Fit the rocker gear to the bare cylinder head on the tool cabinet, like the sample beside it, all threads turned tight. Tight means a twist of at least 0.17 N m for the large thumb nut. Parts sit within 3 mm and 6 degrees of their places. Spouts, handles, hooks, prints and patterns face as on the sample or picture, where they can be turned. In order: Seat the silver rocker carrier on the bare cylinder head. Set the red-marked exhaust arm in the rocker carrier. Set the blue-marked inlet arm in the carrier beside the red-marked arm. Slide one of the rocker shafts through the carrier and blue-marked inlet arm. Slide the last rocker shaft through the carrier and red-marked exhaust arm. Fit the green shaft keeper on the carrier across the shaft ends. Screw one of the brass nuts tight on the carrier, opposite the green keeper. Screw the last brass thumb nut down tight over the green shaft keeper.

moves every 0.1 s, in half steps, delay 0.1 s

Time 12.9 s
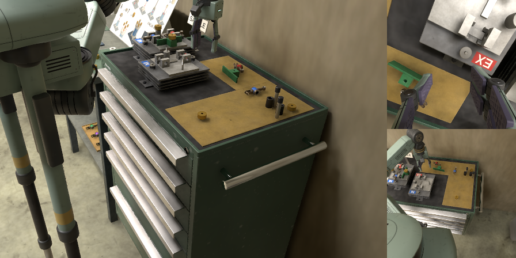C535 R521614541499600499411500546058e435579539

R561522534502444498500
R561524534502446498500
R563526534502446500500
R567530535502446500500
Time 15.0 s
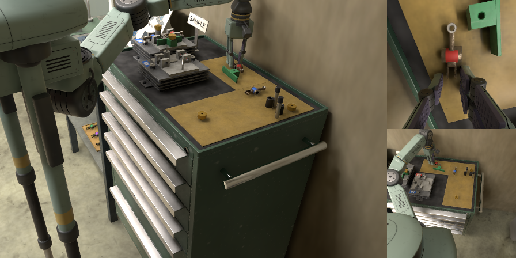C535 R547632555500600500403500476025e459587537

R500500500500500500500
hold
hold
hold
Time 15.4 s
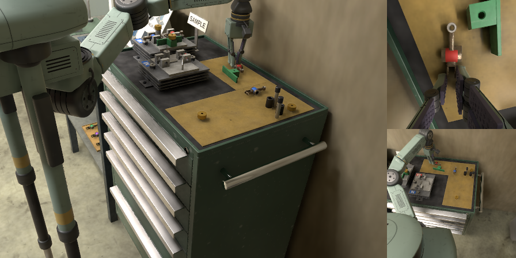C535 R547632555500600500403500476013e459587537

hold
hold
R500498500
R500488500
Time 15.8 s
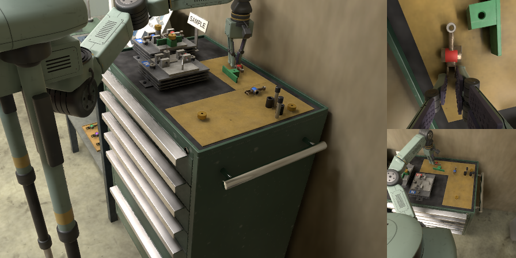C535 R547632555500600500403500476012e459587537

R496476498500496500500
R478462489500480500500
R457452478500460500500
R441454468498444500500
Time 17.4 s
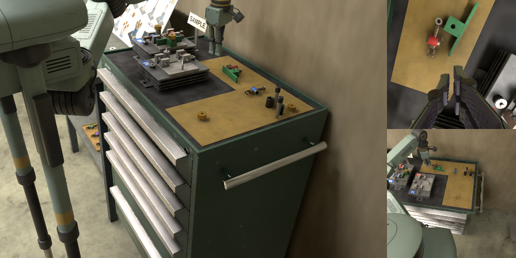C535 R529620545501600500437500423010e442580538

R537524517502532500500
R533522515502526500500
R527518513500520500500
R516510507500510500500
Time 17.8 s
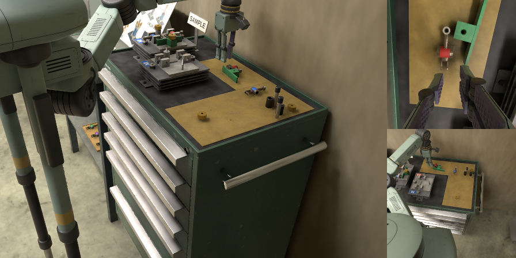C535 R538625549500600500419500441025e452586539

hold
R500500500502500500500
hold
hold
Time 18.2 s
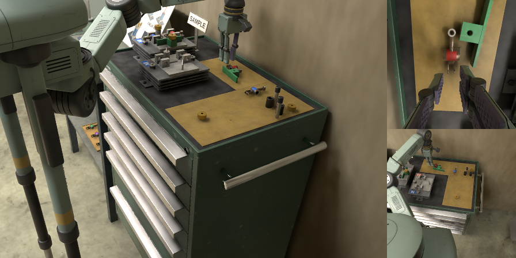C535 R539626550500600500417500444025e452586539

R498504502500502500500
R498510504
R500518504500502500500
R500524502
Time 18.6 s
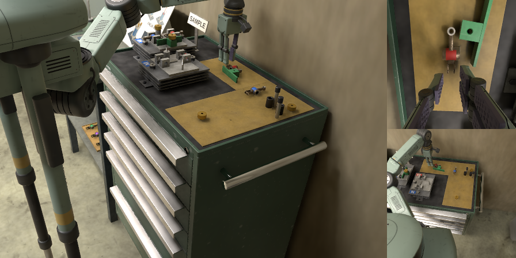C535 R539628551500600500417500445025e452587539

R500524500
R500520500
hold
hold
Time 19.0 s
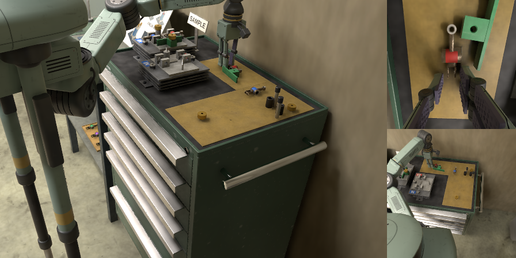C535 R539632551500600500416500445025e451589540

hold
R500502500500500500490
R500502500500500500490
R500502500500500500490
R500500500500500500478
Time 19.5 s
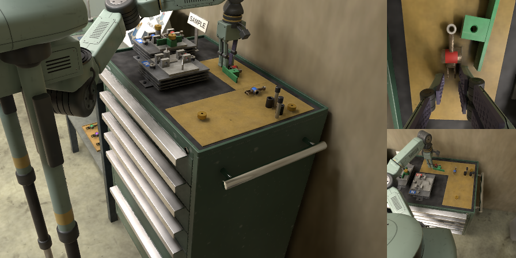C535 R539633551500600500416500445019e451589540

R500500500
hold
hold
hold
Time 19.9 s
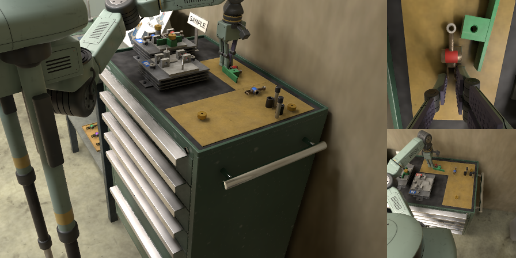C535 R539633551500600500416500445013e451589540

hold
hold
R500492500
R500478500
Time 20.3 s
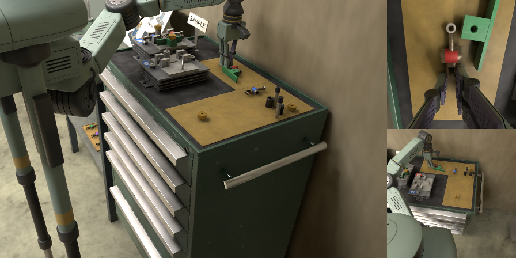C535 R539632551500600500416500445012e451589540

R500468500
R500466500
R500474500
R500486500
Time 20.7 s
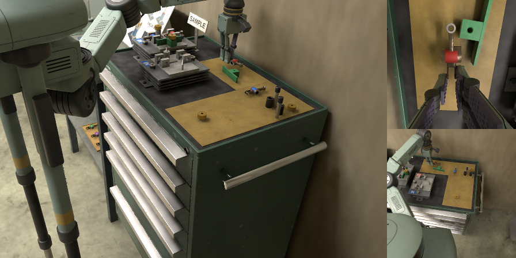C535 R539625551500600500416500445012e452586538

hold
hold
R482480491500484500500
R461462480500466500500
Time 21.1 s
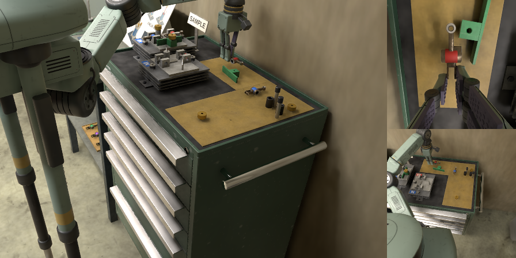C535 R538624550500600500419500441012e451584538

R443456470500450500500
R433462465500438500500
R430470463498432500500
R430474463498430502500e438484498
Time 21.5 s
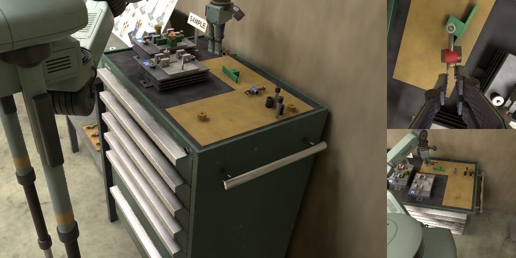C535 R524615543500600501452501412012e436576537

R435476465498432502500e444488496
R435478467498430502500e442492496
R433478465498432502500e442494496
R430480463498434502500e438490490
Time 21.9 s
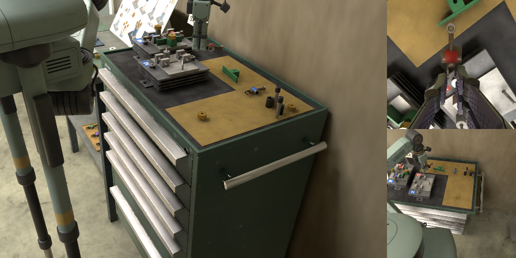C535 R509610535499600501502501400012e423574537

R426486461498434502500e436498491
R424490459498436502500e431500487
R441504470498452500500
R463516481498468500500
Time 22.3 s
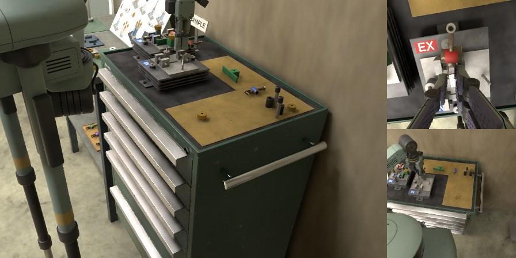C535 R494609527499600500545500411012e409573533

R482514491498484502500
hold
R500500500500500500500
hold
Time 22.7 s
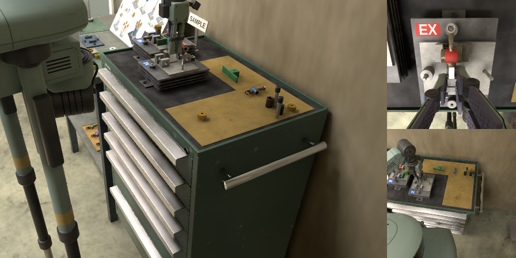C535 R492611526498600499551500414012e406573533

hold
R502504498
R502508498
R500508500
R498508500
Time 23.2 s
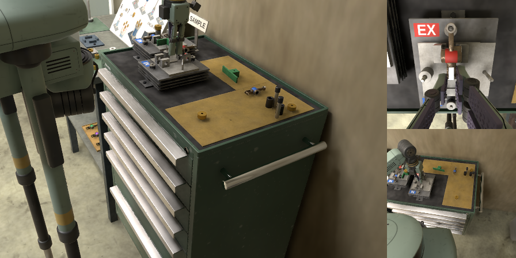C535 R492612526499600499551500414012e406574533

R500510500
R500510500
R500506500
hold
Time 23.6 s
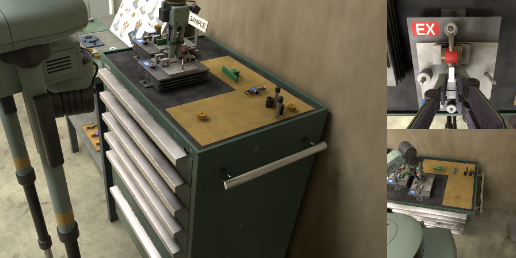C535 R492614526498600499551500414012e406574533

hold
R500512500
R500524500
R500522500
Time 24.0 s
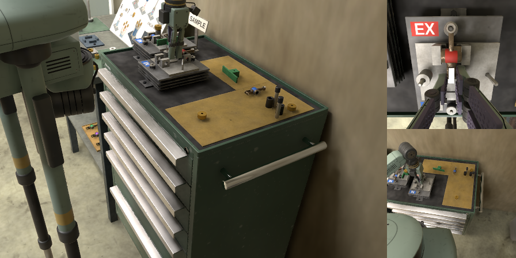C535 R492616526498600499551500414012e405575533

R500510500
R500504500
hold
hold
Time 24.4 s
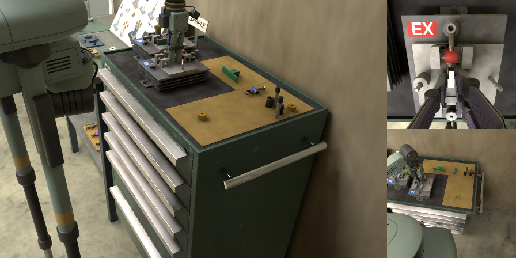C535 R492618526499600499551500414012e405576534

R500502500500500502512
hold
hold
hold
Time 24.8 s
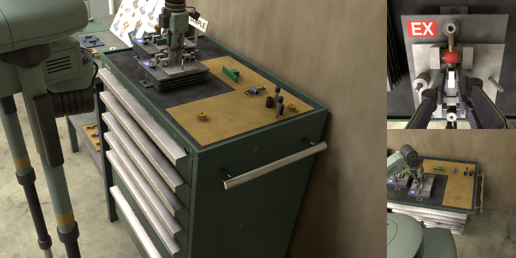C535 R492618526498600499551500414023e405576534

hold
hold
R500488500
R500466500
R512448498
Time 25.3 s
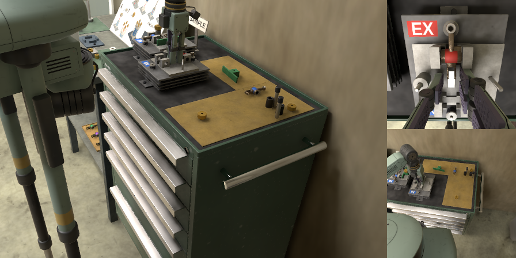C535 R492617526498600499551500414024e405576534

R532440493e544492508
R557454486500502500500e571500517
R581484481e584494511
R597506476500504500500e592490504
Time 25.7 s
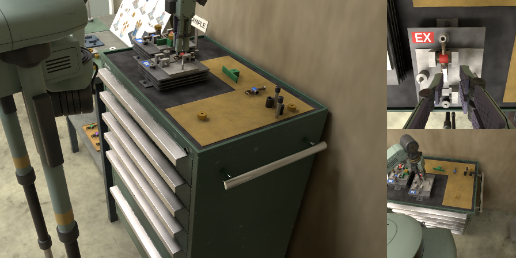C535 R499606524498600499551500414024e415573535

R601522474502504498500e598512510
R601530476e605532514
R599536476500502498500
R601536474500504498500
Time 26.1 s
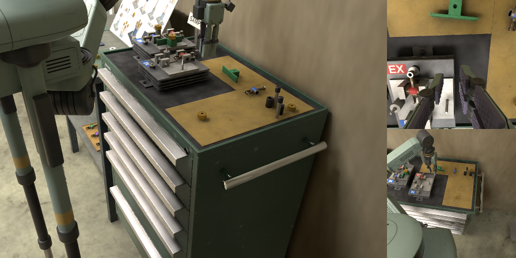C535 R523610518498600499549500413024e442576536

R601536474502504498500
R597536476502504498500
R597538478
R597536478500502496500
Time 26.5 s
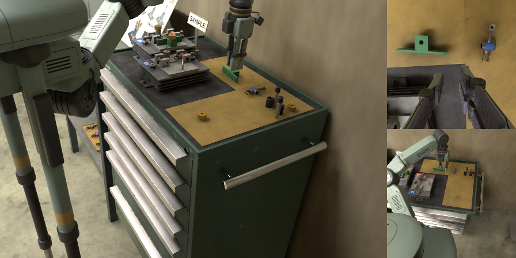C535 R542617513498600500546501411024e457578533

R595534476500504496500
R581530481
R559524486
R536514493502500498500
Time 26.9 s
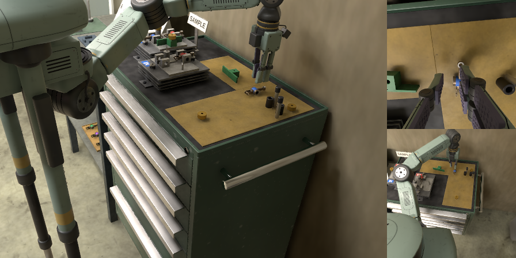C535 R563625508499600499544500410024e478583524

R514506497
hold
hold
R500500502
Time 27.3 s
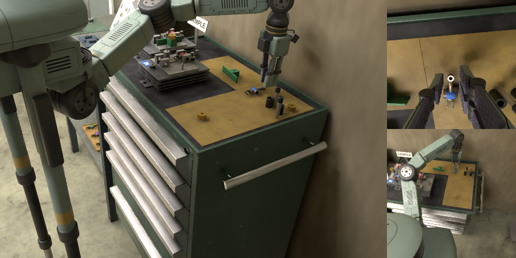C535 R566626507500600500544500410024e479584524

R500508502
R500524502
R500532502
R502528500
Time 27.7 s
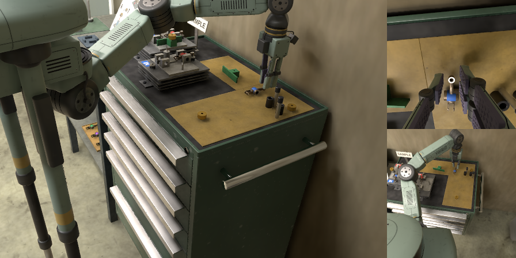C535 R566629508500600500544500410024e479585525

R500516500
R500506500500502500500
hold
hold
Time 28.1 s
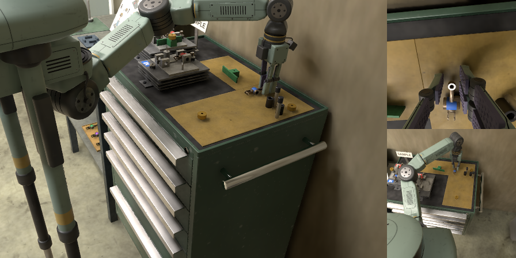C535 R566632508500600500544500410024e479586525

R500500498500500500476
hold
R500500500
hold
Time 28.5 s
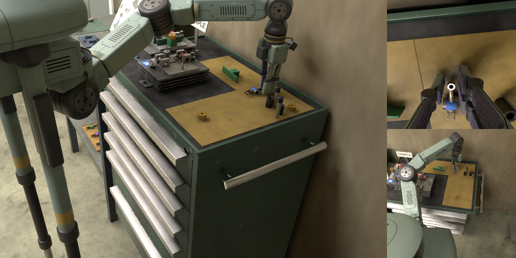C535 R566632507500600500544500410013e479586525

hold
hold
hold
hold
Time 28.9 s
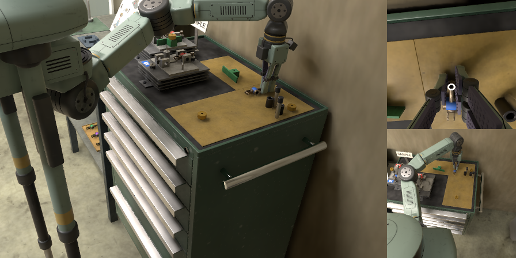C535 R566632507500600500544500410011e479586525

R500498500
R500488500
R496476500500502500500
R474462501500520500500
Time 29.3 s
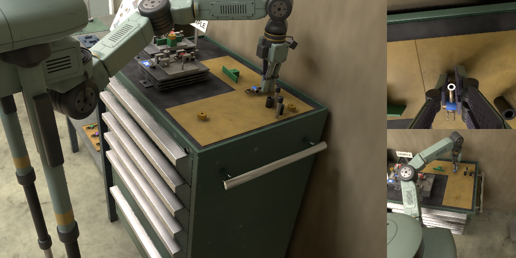C535 R566630507500600500543500410010e479585525

R448454504500542500500
R426456507500560500500
R416464507498570502500
R420474507498572502500
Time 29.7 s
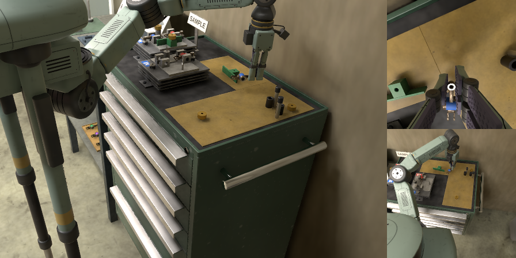C535 R552621509501600501503500400010e467582531

R422478507500572502500
R424478507500574502500
R428480505498574502500
R430484505498572502500
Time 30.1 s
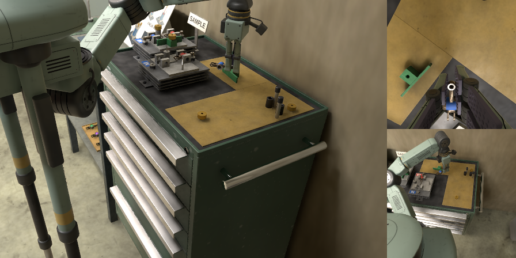C535 R537616510501600501456501410010e456583536

R430484507500574502500e445502516
R434482507500572502500e444494510
R434482505500572502500e440486504
R434484507500572502500e442492504
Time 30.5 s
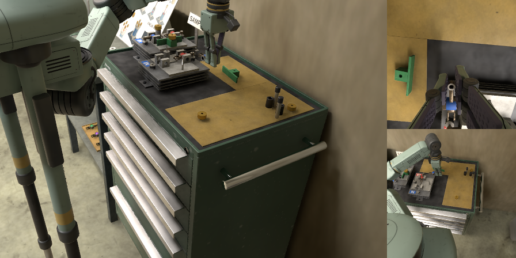C535 R520612511501600500412501453010e440583540

R434482507500572502500e442492502
R434482505500572502500e444500504
R432482505500572502500e440498500
R428484507500574502500e434492495
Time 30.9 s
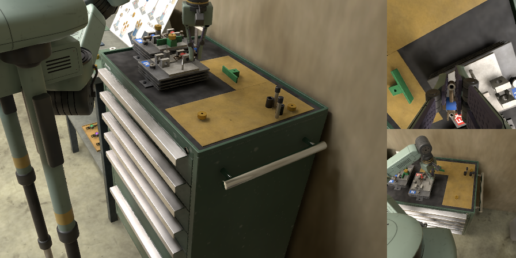C535 R505608513501600500400501506010e427583541

R426482507500574502500e423484487
R424484505500572502500e425492487
R420488507500570502500e421498485
R416500509500570502500e409500478
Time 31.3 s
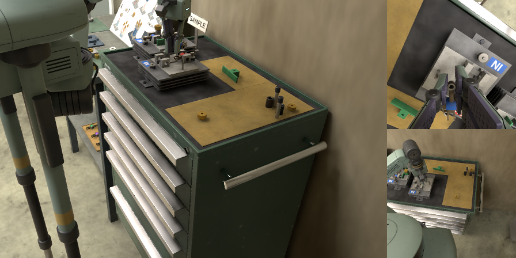C535 R488605514501600500419500558010e409582538

R416510507498566502500e407504472
R440522504498550502500e427504475
R468530501500532502500e455504484
R488522500500516502500e480502493
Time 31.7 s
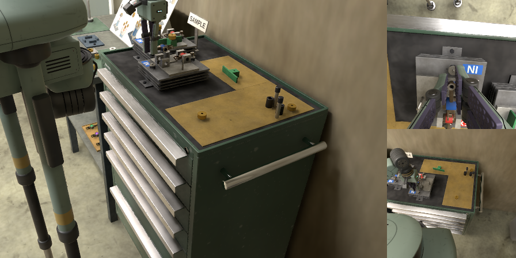C535 R476608515500600500444500583010e395582534

R498506500500506500500e494502498
Re498500500
hold
hold
R502504502
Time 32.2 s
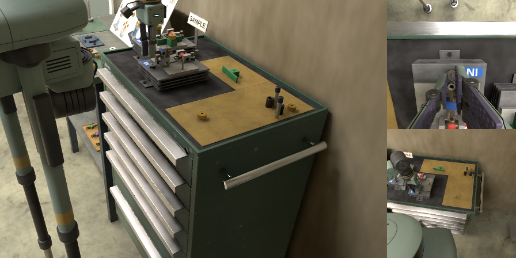C535 R475610515500600500449500586010e393583533

R502506502
R500508500
R500508500
R500510500
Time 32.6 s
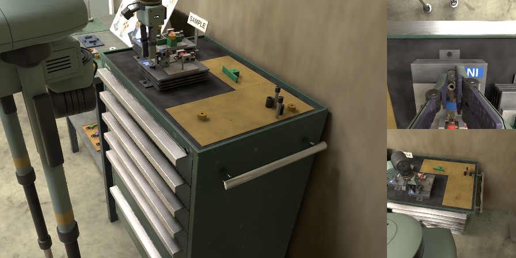C535 R475612515500600500449500586010e393583533

R500510500
R500506500
hold
hold
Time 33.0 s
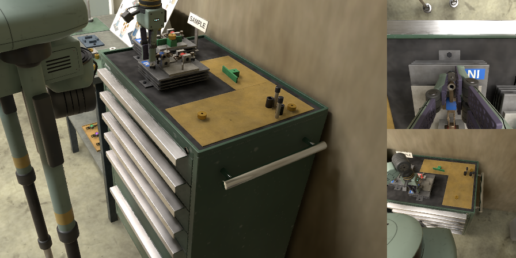C535 R475614515500600500449500586010e393584534

R500512500
R500524500
R500522500
R500512500
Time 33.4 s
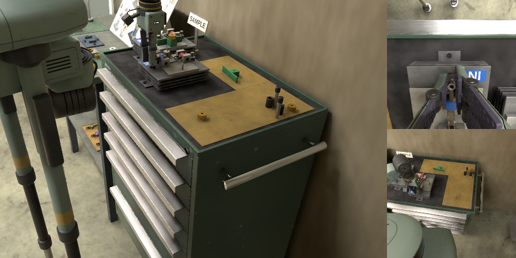C535 R475617515499600500449500586010e392586534

hold
hold
R500502500500500500515
hold
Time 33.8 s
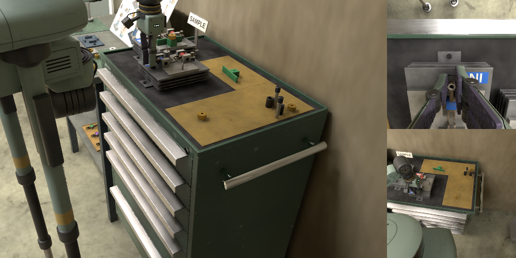C535 R475618515500600500449500586010e392587534

hold
hold
hold
hold
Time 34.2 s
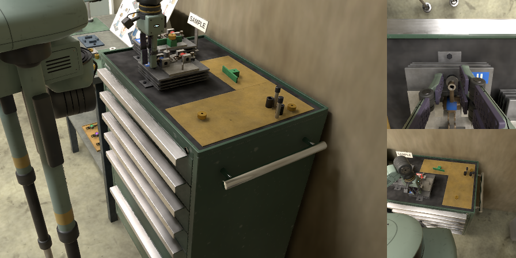C535 R475618515500600500449500586025e392587534

R500496500
R500480500
R504464498500496500500e506472490
R522454487500476500500
